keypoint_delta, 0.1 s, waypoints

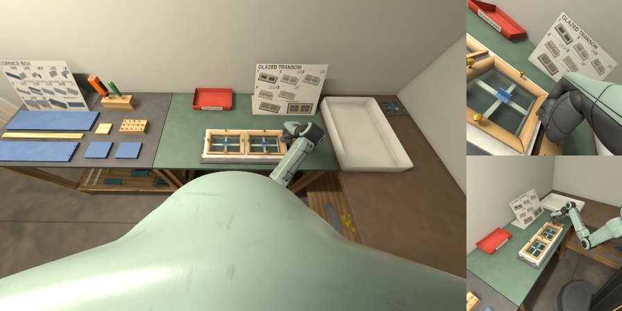R 283 716 483, 0 100 1, 0 -1 100, 0, tips 27 52 97, 24 55 148, 8 53 90, -13 49 80. Base. Head 0 62. Camera 814, 0 88 47, 100 0 0

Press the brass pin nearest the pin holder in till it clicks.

R500495501500500498500500498t500501499i499506502m500500501r500500500 B500500500 E498500
